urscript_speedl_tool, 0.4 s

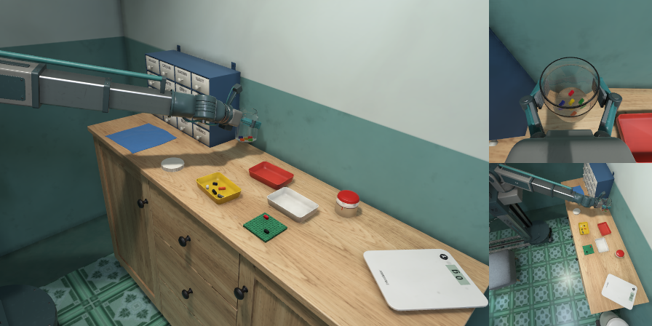R 37 485 1166, 62 43 65, 72 0 -69, 78. Camera 613, 2 49 87, 100 -4 0

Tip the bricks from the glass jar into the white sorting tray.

speedl(in_tool([-0.066, 0.312, -0.140, -0.33, 0.00, 0.16]), a=5)
rq_move(73)
